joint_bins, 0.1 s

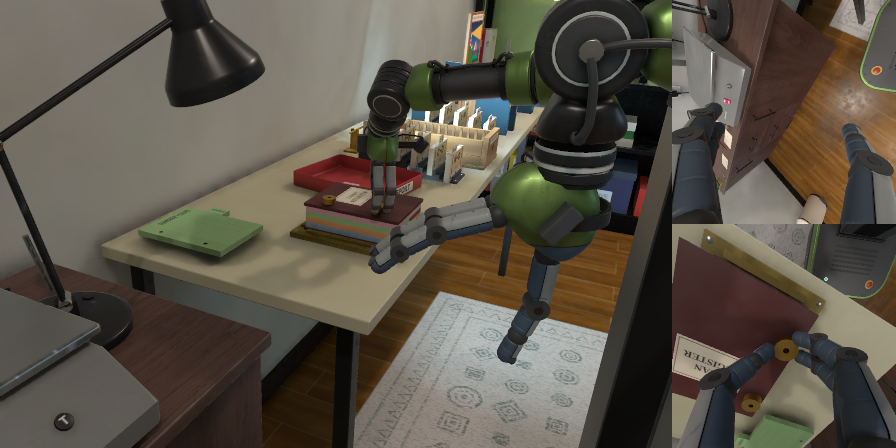R joints 26 -22 100 -35 -58 -114, 293 -369 895, -1 1 -100, -20 98 1, 18, tips 0 -18 145, 12 17 147, -12 18 147. L joints -15 -49 136 1 -91 14, 232 219 1027, 59 -1 -81, -81 0 -59, 126, tips 0 75 145, 12 -74 147, -12 -74 147. Torso joints 838. Base. Camera 306 674 1286, 6 -92 -39, -100 -8 3

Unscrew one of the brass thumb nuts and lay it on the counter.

134 127 129 143 137 99 42 128 127 128 128 129 128 128 129 128 128 128 128 128 128 128 255 128 128 128 128 128 128 128 128 128 128 128 128 128
